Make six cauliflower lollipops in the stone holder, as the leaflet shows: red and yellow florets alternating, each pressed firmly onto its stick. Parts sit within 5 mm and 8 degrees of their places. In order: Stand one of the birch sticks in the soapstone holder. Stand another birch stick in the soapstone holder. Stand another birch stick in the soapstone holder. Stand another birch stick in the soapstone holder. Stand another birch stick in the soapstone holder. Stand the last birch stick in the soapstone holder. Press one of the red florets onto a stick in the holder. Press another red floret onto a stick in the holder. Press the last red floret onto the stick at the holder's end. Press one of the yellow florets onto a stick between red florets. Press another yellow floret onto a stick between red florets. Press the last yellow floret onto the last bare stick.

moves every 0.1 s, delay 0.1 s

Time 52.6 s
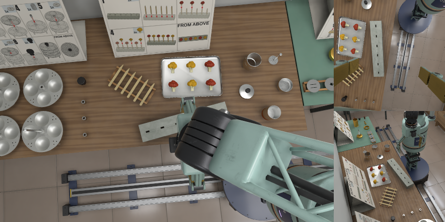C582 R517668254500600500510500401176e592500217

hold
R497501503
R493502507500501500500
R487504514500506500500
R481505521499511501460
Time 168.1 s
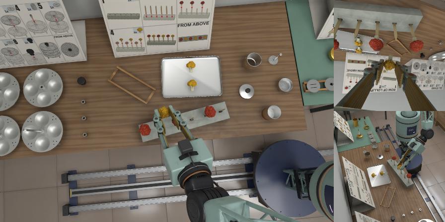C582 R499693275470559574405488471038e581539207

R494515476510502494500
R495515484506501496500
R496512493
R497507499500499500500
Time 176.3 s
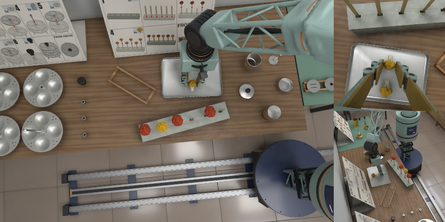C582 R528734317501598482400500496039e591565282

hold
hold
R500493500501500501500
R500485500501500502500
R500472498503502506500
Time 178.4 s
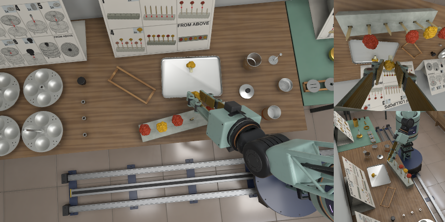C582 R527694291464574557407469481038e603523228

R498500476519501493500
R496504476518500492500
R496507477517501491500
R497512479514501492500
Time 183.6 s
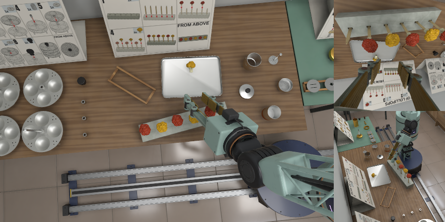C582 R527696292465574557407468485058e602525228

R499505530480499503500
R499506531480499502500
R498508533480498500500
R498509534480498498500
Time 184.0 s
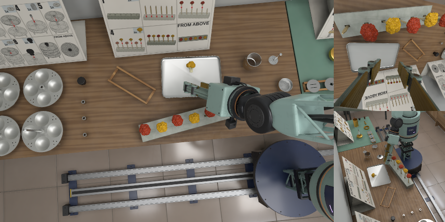C582 R527698304462586534408461495058e611524246

R497508535481497496500
R496509535482496493500
R497514535483495492500
R499518533486495490500
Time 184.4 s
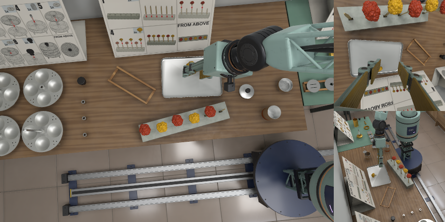C582 R527703318468594508405468501058e612532265

R500520531488495488500
R499522527491495486500
R499524525494496486500
R499526519496497489500
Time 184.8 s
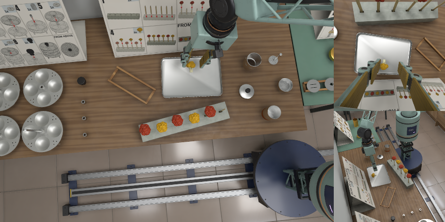C582 R527710332486598487401486499058e604550282

R500526513498499492500
R500522507500500495500
R499514502501500498500
R499506500
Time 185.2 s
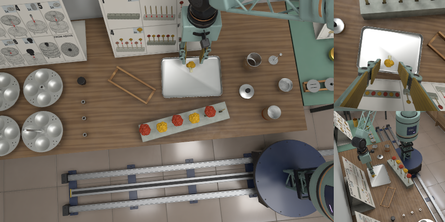C582 R527720338500598482400500496058e596566290

hold
hold
hold
R500507500500499500500
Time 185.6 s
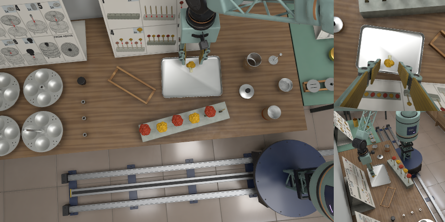C582 R527722338500598483400500496058e596567289

R500514500
R499523500
R500526499
R500521499
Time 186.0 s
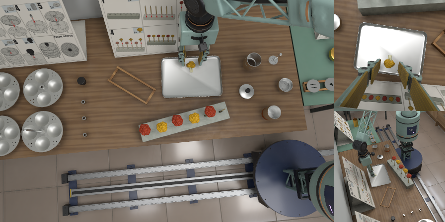C582 R527727338501598482400500495058e594570291

R500513500
R500505500
hold
hold
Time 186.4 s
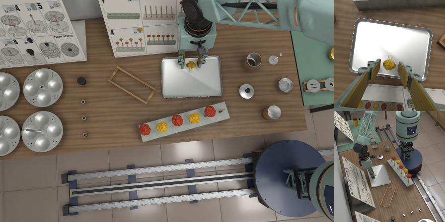C582 R526734338501598482400500495058e592574292

R500499500500500500476
hold
hold
hold
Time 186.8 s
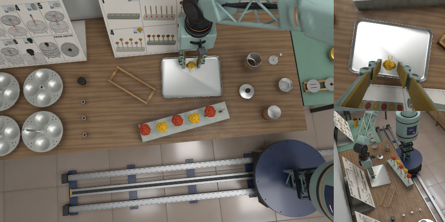C582 R527734338501598482400500495046e592574292

hold
hold
hold
hold
R500494500501500501500
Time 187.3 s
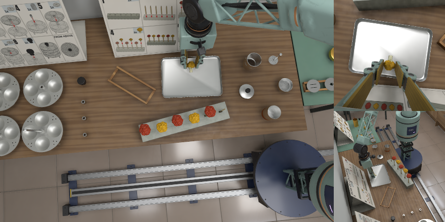C582 R527734338501598482400500495038e592574292

R500486500
R501473498503501504500
R502466495504502508500
R505462491506504512500
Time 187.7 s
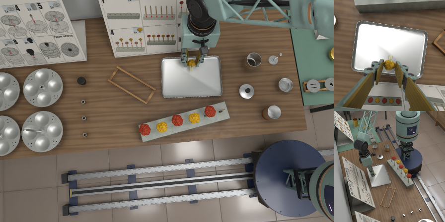C582 R527726337496599485400496496038e595568290

R506465489508505514500
R508469485509506513500
R509470481511506512500
R511473478512506510500
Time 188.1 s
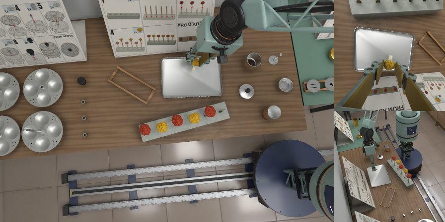C582 R530711332475597500403475503038e608545279

R513475475514506508500
R515478473515505506500
R515481470516504504500
R515485470517503501500
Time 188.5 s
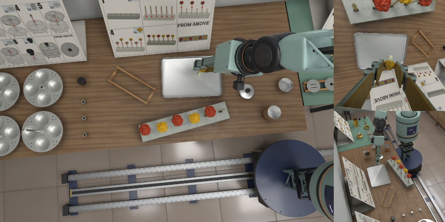C582 R535700321464590523408462504038e617528263

R519492469518502500500
R519495472518502499500
R518494471518501496500
R515496473518500494500
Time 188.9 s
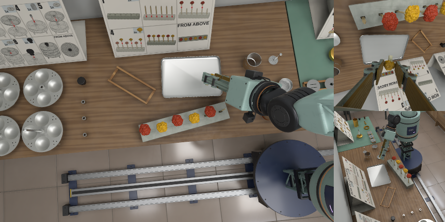C582 R542695308463580547408460495038e617520246

R514498473518500493500
R512499474518500492500
R510501475518500491500
R510502477518499491500
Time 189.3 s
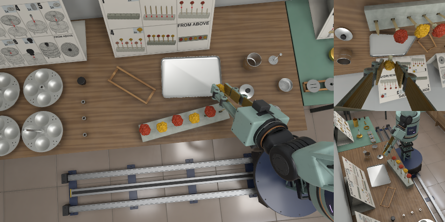C582 R550693297469569566405472485038e608521232

R509504478517498491500
R507506478516498491500
R507509479514498491500
R506513481511498492500
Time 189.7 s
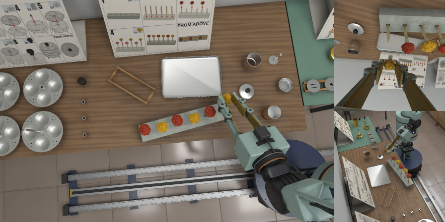C582 R555694288474555579404489476038e594529219

R505516484507498493500
R501515490504499495500
R499512495502500497500
R499507498
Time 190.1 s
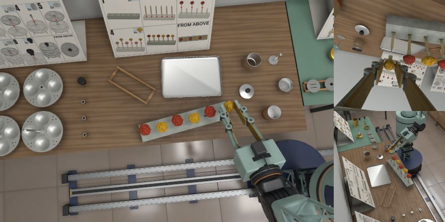C582 R557699282477549584404500473038e582539211

R499503499
hold
hold
R500505500499500500500
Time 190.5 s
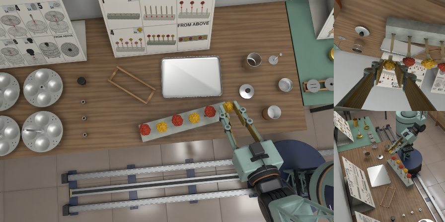C582 R557700282477550584404501473038e580541211

R500509500
R499511500
R500510499
R500509500
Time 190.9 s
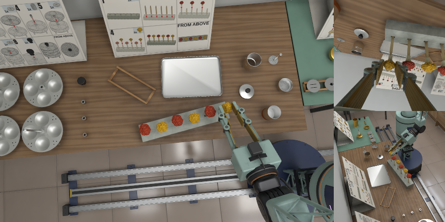C582 R557704282477550584404501473038e578543211

R500507500
R500504500
hold
hold
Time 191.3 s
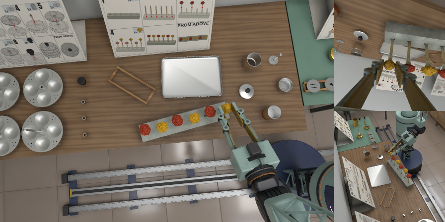C582 R557706282477550584404501473038e575546211

R500500500
R500498500
R500497501
R500496500
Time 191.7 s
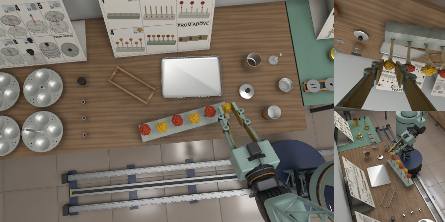C582 R557706282477550584404501473038e576545211

R499497500
hold
hold
R500500500
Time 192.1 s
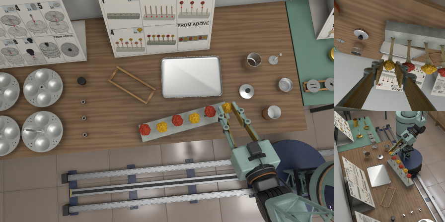C582 R557705282477550583404501473038e577544211

hold
R500501499501500501500
R500503498502500501500
R500504498
R500503498502500500510
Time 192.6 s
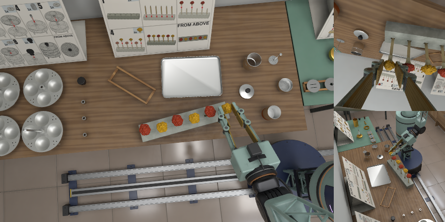C582 R557705282477549584404501473038e576546211

R500501499501500500506
R500501499
R501500501500500501500
R500500500
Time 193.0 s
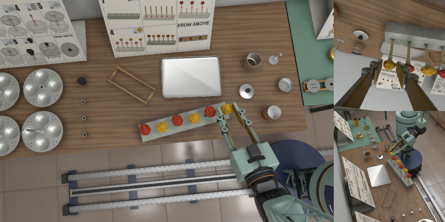C582 R557706281477548585404501473044e574548210

hold
hold
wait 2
R501495497
R502488493500500500540
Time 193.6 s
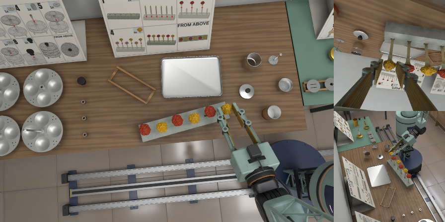C582 R557706281477547585404500473044e574548210

R504477485500500500540
R506468479500500500540
R508464473500500500540
R508465472500501499538
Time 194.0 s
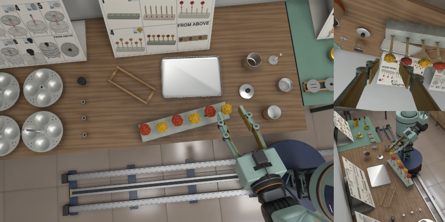C582 R559697275476547585404500473073e581539203

R507470475
R505477480
R503485487
R501491492
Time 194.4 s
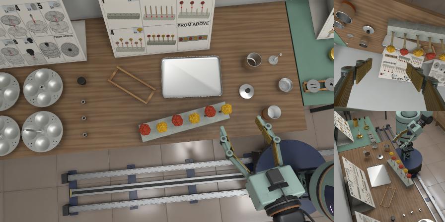C582 R562684265477548585404501473110e595526193

R501496497
hold
hold
hold
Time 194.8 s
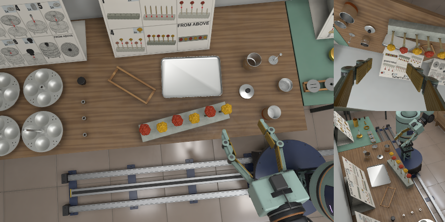C582 R562681262477548585404501473110e598524191

hold
hold
hold
hold
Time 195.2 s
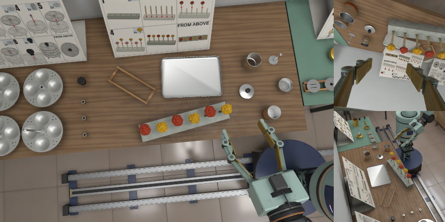C582 R562681262477548585404501474110e597524191

hold
hold
hold
hold
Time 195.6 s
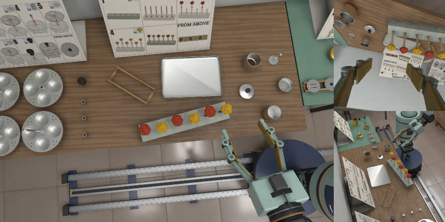C582 R562681262477548585404501474110e597524191

done
